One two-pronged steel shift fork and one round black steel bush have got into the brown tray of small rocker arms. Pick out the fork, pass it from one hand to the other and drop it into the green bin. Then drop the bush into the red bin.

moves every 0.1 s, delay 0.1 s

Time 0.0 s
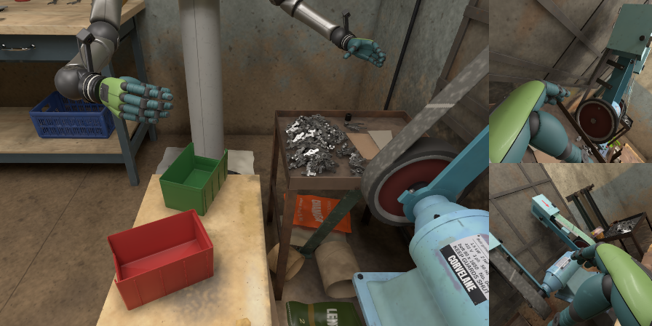C536 R460565400596522519524474406096t515488623i521606624m504606625r487607622l472604602e394562496 L606582524466520408408511537096t515512623i521394624m504394625r487393622l472396602e539546624

hold
Lm500502500
Li498500500m500519499r500511501l500502501
Li496500500m500544485r500542494l502524507
Li495500500m502556462r502564467l506554496
Lm502542456r503552448l507562468
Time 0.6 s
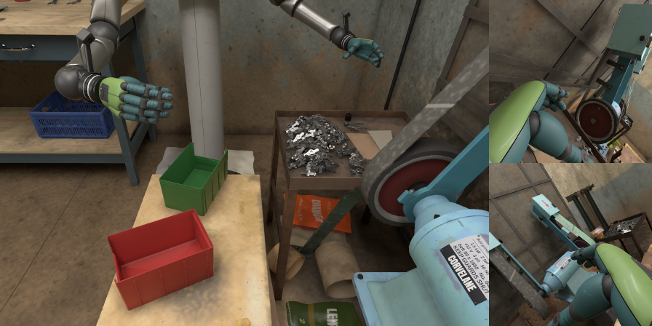C536 R460565400596522519524474406096t515488623i521606624m504606625r487607622l472604602e394562496 L606582524466520408408511537087t515512623i518395624m504427618r487421620l473410608e539546624

Li498500500m502519468r502525456l504539454
Ll502512462
Lm500501494r500500495
Li500501500m500500495r500499495l501499494
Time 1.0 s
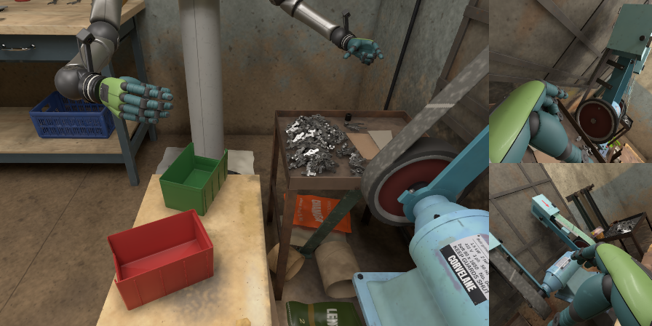C536 R460565400596522519524474406096t515488623i521606624m504606625r487607622l472604602e394562496 L606582524466520408408511537072t515512623i516395624m506457578r490461571l479461562e539546624

L499501499502498500500t500494501i499506501
L498504499506495501500t500489501i499511501l500500499
L495507497511490502500t500488501i500515501
L493511495517485502500t500487500i500514500
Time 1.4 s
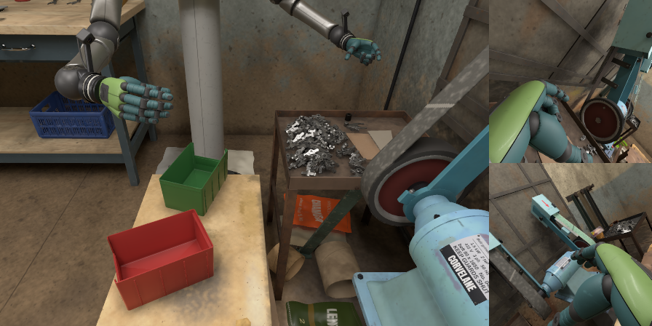C536 R460565400596522519524474406096t515488623i521606624m504606625r487607622l472604602e394562496 L606584524470525408406508532059t515504624i515404625m506457574r490460567l479461560e538545625

L492512494521482503500t500487500i500513500
L493513494522481503500t500487500i500512500
L493513493522480503500t500487500i500513500e530478505
L492514493522480503500t500488500i500511500e532490494
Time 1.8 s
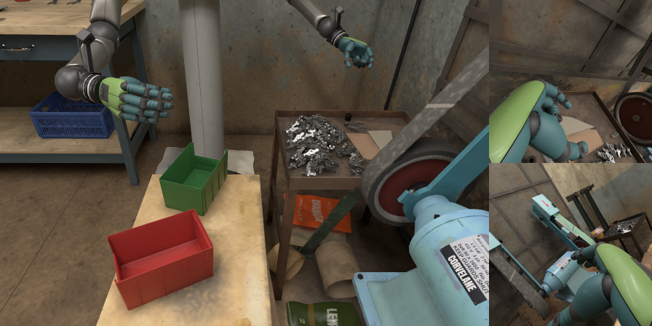C536 R460565400596522519524474406096t515488623i521606624m504606625r487607622l472604602e394562496 L603590521493552415400499507036t515489624i515420625m506457574r490460567l479461560e542535632

L492515493523481503500t500490500i500505500e532502485
L494515493523480503500t500502500e529515475
L494515493523480503500t500493499i501511498m500500499r500500498l500500499e523527466
L494516492523480503500t500499500i500502500m500500501r500500499l501500500e517536458
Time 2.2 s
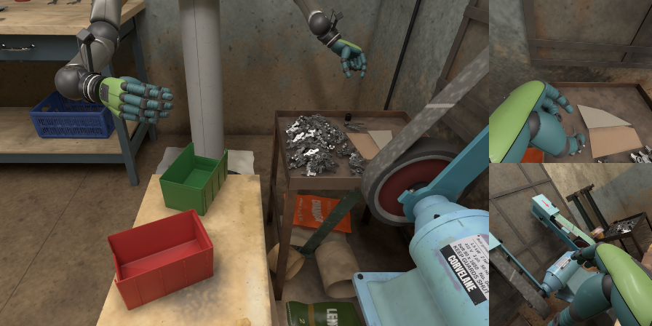C536 R460565400596522519524474406096t515488623i521606624m504606625r487607622l472604602e394562496 L600597519513577437403497477024t515481624i515428625m506457574r490460567l479461560e554535626

L494516491523480503500t500495499i500504499m500499500e512541450
L495516490523480503500t501487498i501510498m500500498r500500498l500500498
L496520490523480504500t500500501i500497500m500499500r500500501l500500501
L497526490521481504500i499495501m500500501r500500501l500500501
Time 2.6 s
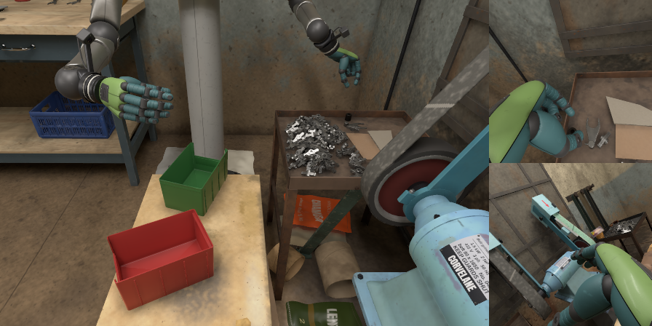C536 R461565400596522519524474406096t515488623i521606624m504606625r487607622l472604602e394562496 L598605517523593472414506450010t516471623i516437624m506456573r490460565l479461558e559552606

L498530492517486502500t499507501
L500533495510492501500e495514469
L501529498504496501500
L501521499
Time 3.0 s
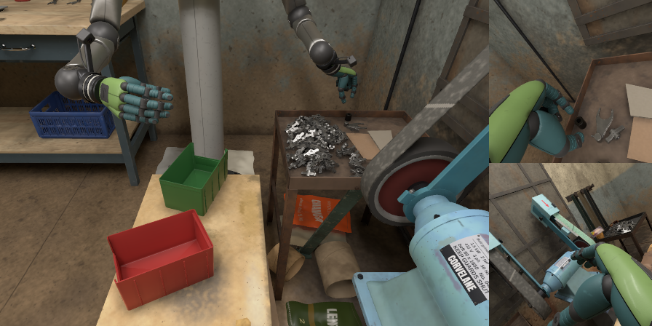C536 R460565400596522519524474406096t515488623i521606624m504606625r487607622l472604602e394562496 L597618515523597496423515438019t515477624i515430625m506456574r490460566l479461560e557563586

L500512500
L501505500500500500500
hold
hold
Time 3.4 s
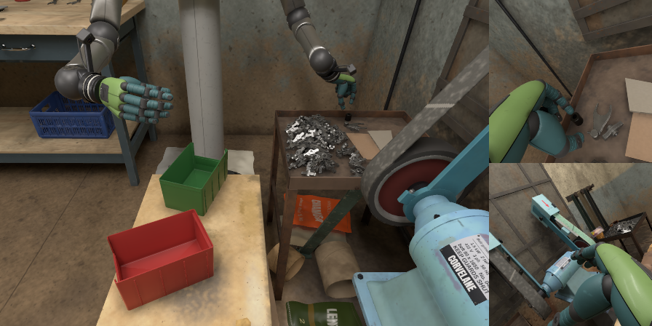C536 R460565400596522519524474406096t515488623i521606624m504606625r487607622l472604602e394562496 L598623515523597496424516437020t515477624i515430625m506456574r490460566l479461560e556564584

L500501500
L501508498
L503517496
L504525495
L504529495
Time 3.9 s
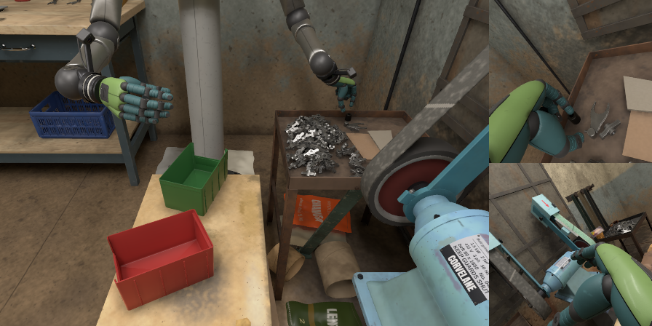C536 R460565400596522519524474406096t515488623i521606624m504606625r487607622l472604602e394562496 L598626514523597496424516437020t515477624i515430625m506456574r490460566l479461560e555565582

L503526496e498503488
L502521498
L502515500
L501511500
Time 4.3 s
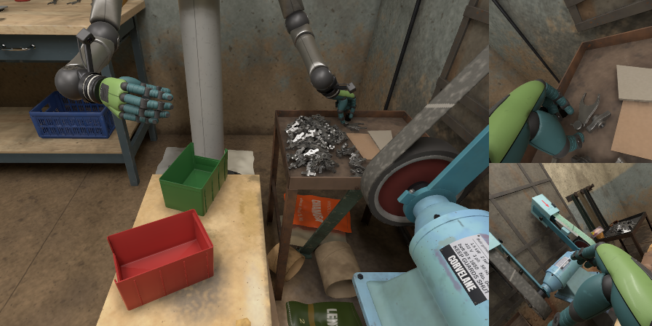C536 R460565400596522519524474406096t515488623i521606624m504606625r487607622l472604602e394562496 L600638513523597496424516437020t515477624i515430625m506456574r490460566l479461560e553567577

L500506500
hold
hold
hold
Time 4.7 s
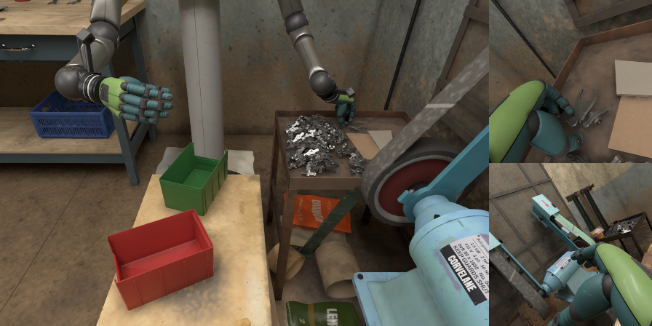C536 R460565400596522519524474406096t515488623i521606624m504606625r487607622l472604602e394562496 L600640513523597496424516437020t515477624i515430625m506456574r490460566l479461560e553567576

L500499498t500494500i500504500
L499498497
Li500504500
Lt500496500i500505500
Lt500496500
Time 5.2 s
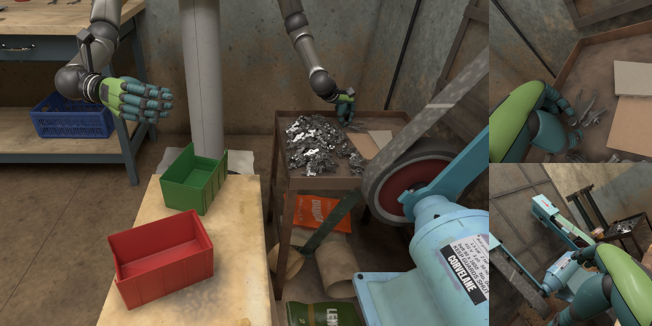C536 R460565400596522519524474406096t515488623i521606624m504606625r487607622l472604602e394562496 L600640512523597496424516437013t515472624i515433625m506456574r490460566l479461560e553567576

Lt500496500i500505500
Lt500496500i500505500
Ri499500500m500493500r500499500 Lt500496500i500505500
Ri497500500m500467494r500480501l501492504 Lt500496500i500501500
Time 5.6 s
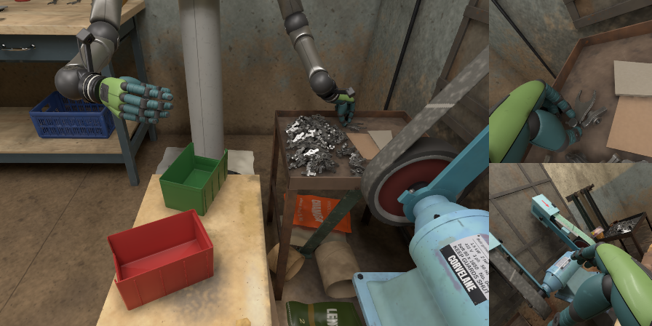C536 R460565400596522519524474406096t515488623i521606624m504606625r487607622l472604602e394562496 L600640512523597496424516437006t515468624i515438626m506456574r490460566l479461560e553567576

Ri495500500m501444473r501448487l503463506 Lt500497499i501504499m500500499r500500499l500500499
Ri495500500m502448456r502437457l507439486 Li501505498m500500497r500500497l500500498
Rm501471460r502457447l506445457 Lt500495498i501507498l501500497
Rr502485460l504473453 Lm500500497r500500497
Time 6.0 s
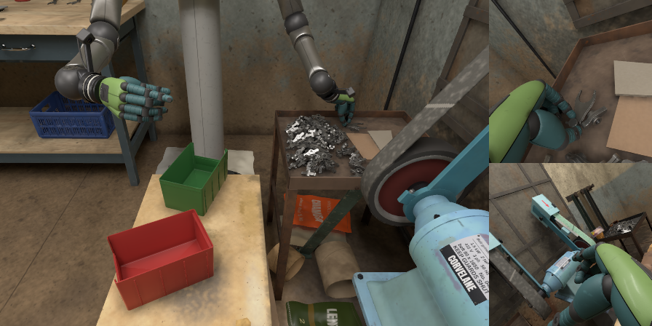C536 R460565400596522519524474406076t515488623i517605624m505552601r488555608l474566608e394562496 L600640512523597496424516437005t515467624i516439626m506456573r490460565l478461559e553567576

Rm501498493r501498486l501496471 Lm500500497r500500497l501499498
Rm501500494r500500498l500501491 Lm500500497r500499498l500499498
Ri500498501r500500497l501500497 Lr500499498
R501501503498499500500t500506502i500488502m500500497 L500494499t502488497i502511497
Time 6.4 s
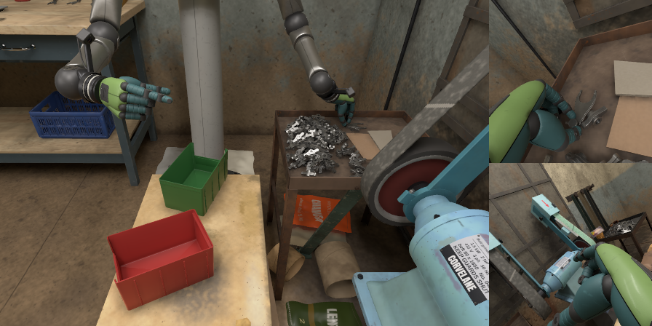C536 R460565400596522519524474406072t515488623i515605624m506544576r490540570l479539561e394562496 L600640512523597496424516437004t515467624i516440625m506456569r490459562l479460556e553567576

R504502508494498501500t500511501i500483501l500500499 L500485499t502482494i503517494m500500498r500499498l500500498
R507504515488496501500t500511501 L496471498499501500500i503518494m500500497r500500497
R511506522482493502500t500511500i500490500 L491457497498503501500r500499497l500499498e509493516
R513508527478492502500t500511500i500494500 L480454491496508501500m500500497r500499497l500499498e508492518
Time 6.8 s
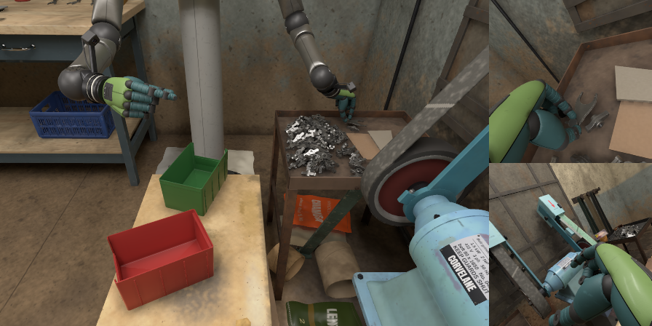C536 R462566404595525519527466410054t515498625i515589625m506543574r490540567l479539560e395564498 L599633511523597496423515437002t515465624i516440626m506456567r490459560l478460554e554567578

R514509530476491502500t500512500i500494500e500506511 L466462484492513502500m500500497e502494518
R514509531476491502500t500510500i500495500e496504509 L455474479490517503500t503483494l500499498e496497517
R514509532475491503500t500507500i500490500m500500499r500500499l500500499 L450482476488519504500m500499498r499499499e494498515
R515509532475491503500t499500500i500498500m500500499l500501500e499504510 L448487475488520504500e494499512
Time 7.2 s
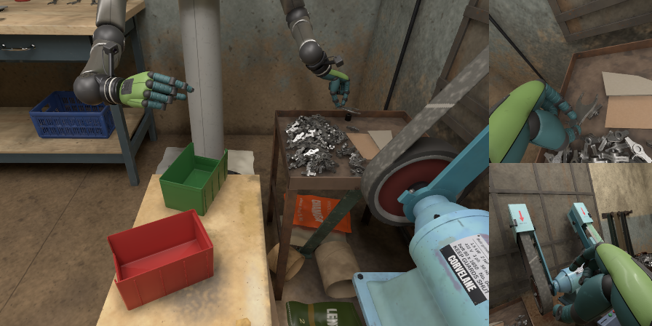C536 R468571416591536521539439431037t515510625i515582625m506543574r490540567l479539560e396566503 L585617505518597482413507451002t515466624i517441626m506456564r490458557l478459552e555564586

R515509532475490502500t500503500i500496500e495503507 L448489475488520504500e495499510
R514510532475490502500t500501500i500504500m500500501l500500501e496503508 L447489474487520505500e496499508
R514510532475491503500t500501500m500500501 L448489474487520504500e498499505
R515510532475491503500i500503500 L449489474487520504500e498500503
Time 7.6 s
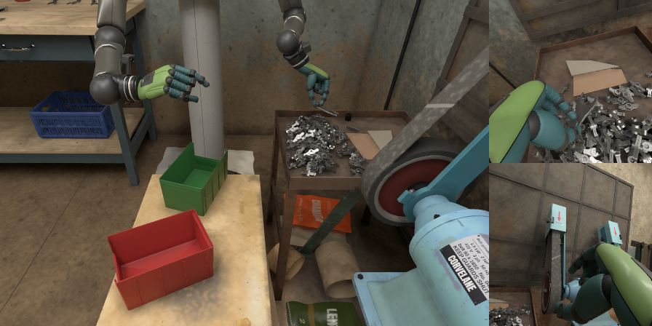C536 R474575430587547517550421464032t515514625i515577625m506543574r490540566l479540560e395568507 L562611493503592461403494478003t515465624i517441626m506455563r489457556l478458551e553564590

R515509532476490502500 L449488474487520504500e498501500
R515509532476490502500 L449489474487520505500e499501497
R514509532475491503500 L449489474487520505500e500502494
R517512530477492503500e497502508 L449489473487520504500e500503491
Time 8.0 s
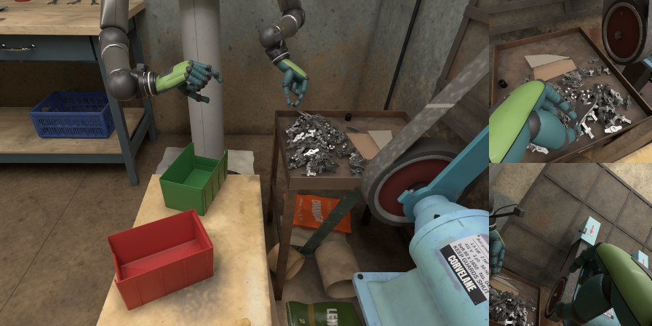C536 R481580444583556509556417502033t515514625i515580625m506543575r490540566l478539560e396570512 L538606482483583447401487510003t515465624i517441626m506455563r489457556l478458551e552564590

R522517527480492502500e497500503 L450489473487520504500e499504488
R524519519485494501500e504501500 L454490475489518504500e499504487
R524518511492497501500e509500497 L460491478490516504500e500504486
R520514504497499500500e507499494 L470494483492513503500
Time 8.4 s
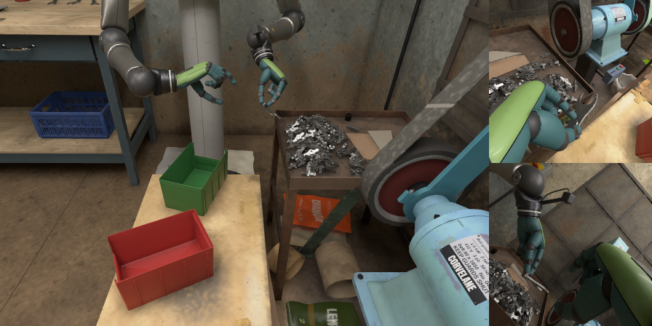C536 R491587455580560500557425534033t515513625i515580625m506543575r490540566l478539560e397571514 L513600469460570441411485543003t515465624i517441626m506455563r489457556l478458551e551567583

R513510501e503498493 L480496488494509502500
R507506500 L488498493497505501500
Lt504483494
hold
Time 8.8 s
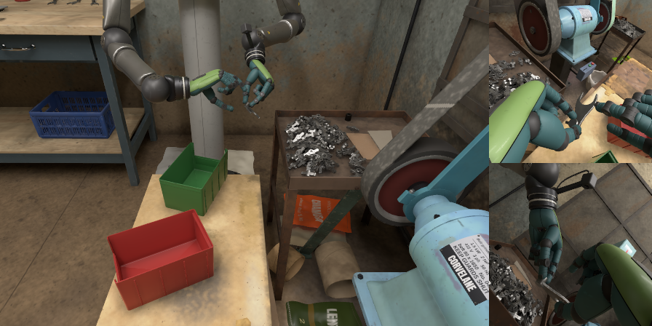C536 R497591456580560499557425535033t515513625i515580625m506543575r490540566l478539560e398570512 L505598465452565441417486554003t515465624i517441626m506455563r489457556l478458551e551567581

L501500500499500500500
hold
Rt500501500
R502503499503500500500t500505500i500495500
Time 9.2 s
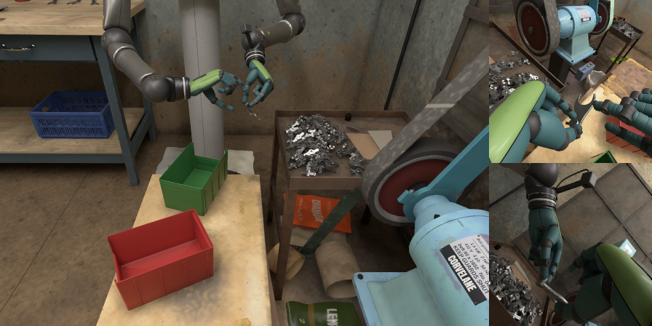C536 R497591456580560499557425535033t515513625i515580625m506543575r490540566l478539560e398570512 L505598465451564441417487554003t517465624i517441626m506455563r489457556l478458551e551567581

R506508497508500499500
R512512496511500498500t500505500i500495500
R517515497511501498500t500505500i500495500
R517515499508501499500t500505500i500495500
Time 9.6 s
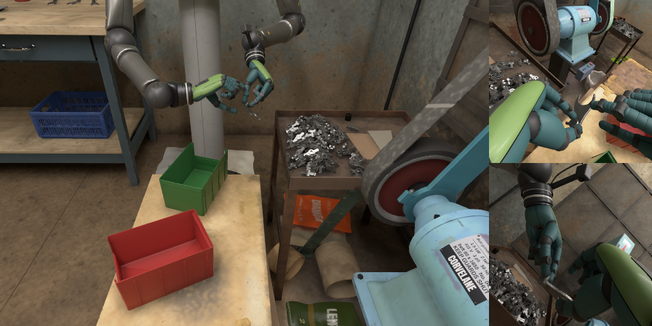C536 R499594455581559505555421527027t515518625i515576625m506543575r490540566l478539560e402570510 L505598465452564441417487554003t517465624i517441626m506455563r489457556l478458551e551567581

R514512501504500500500t500504500i500495500
R509507501t500505500i500495500
Rt500505500i500495500 Lt501484494
Rt500505500i500495500
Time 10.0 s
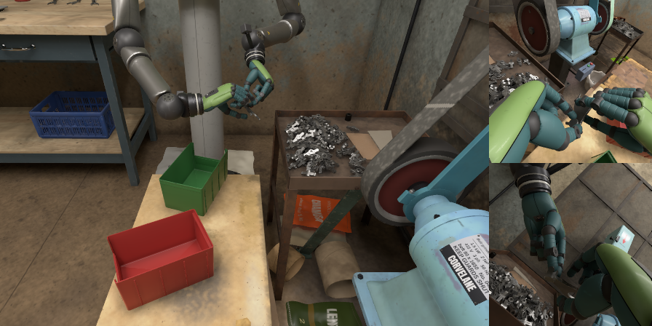C536 R505599455581557510554419521019t515523625i515570625m506543575r490540566l478539560e409569508 L505598465452564441417487554003t517465624i517441626m506455563r489457556l478458551e551567581

Rt500505500i500495500
Rt500505500i500495500
Rt500505500i500495500
Rt500506500i500495500
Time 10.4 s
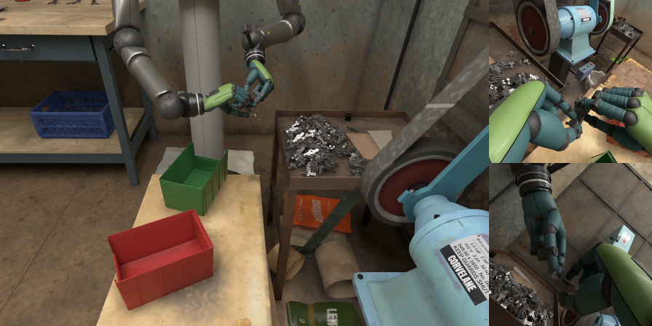C536 R505599455581557509555419521010t515529625i516564626m506543575r490540566l478539560e409569508 L505598465451564441417487554003t517465624i517440626m506455563r489457556l478458551e551567581

Rt500506500i501494500
Rt500506500i501494500
Rt500506500i501494500
Rt500506500i500494500
